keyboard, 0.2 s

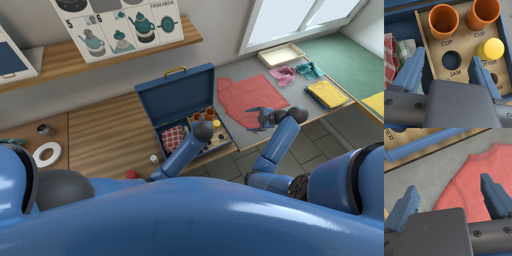R 312 654 381, -53 78 35, -8 -45 89, 93. L 46 647 349, 1 82 57, 100 -1 -1, 67. Base. Head 0 63. Camera 783, 0 89 45, 100 0 0

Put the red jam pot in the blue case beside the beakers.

L> a26 r1 s9 k1 q2
